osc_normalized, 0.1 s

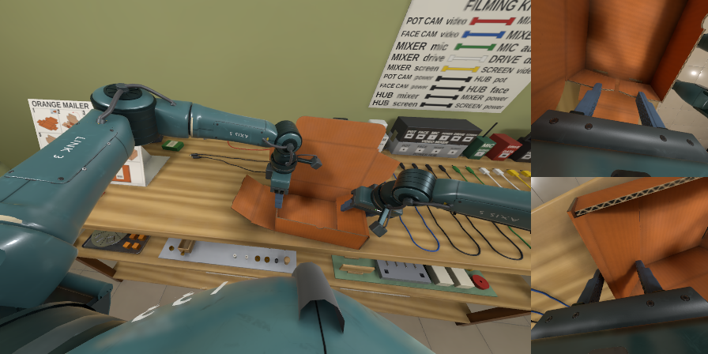R 481 -183 52, 34 20 -92, 1 98 21, 56. L 467 48 83, 1 1 -100, -100 0 -1, 61. Base. Head 12 44. Camera 108 17 509, 70 15 -70, 21 -98 0

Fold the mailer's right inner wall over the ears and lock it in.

[-0.002, -0.021, -0.021, -0.074, -0.066, -0.003, 0.22, 0.000, 0.000, 0.000, 0.000, 0.000, 0.000, -0.12, 0.000, 0.000, 0.000, 0.000, 0.000]
